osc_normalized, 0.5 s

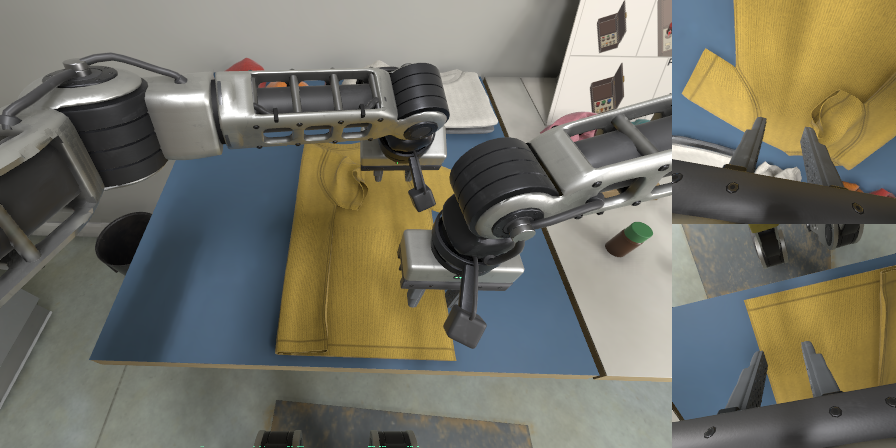R 277 -124 142, 0 1 -100, 2 100 1, 39. L 495 -96 142, 39 -7 -92, 4 100 -6, 39. Base. Head 0 55. Camera 112 0 542, 57 0 -82, 0 -100 0

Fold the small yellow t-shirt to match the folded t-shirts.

[0.226, -0.549, 0.102, 0.000, 0.000, 0.000, 0.29, -0.249, 0.264, 0.106, 0.051, 0.167, 0.014, 0.29, 0.000, 0.000, 0.000, 0.000, 0.000]
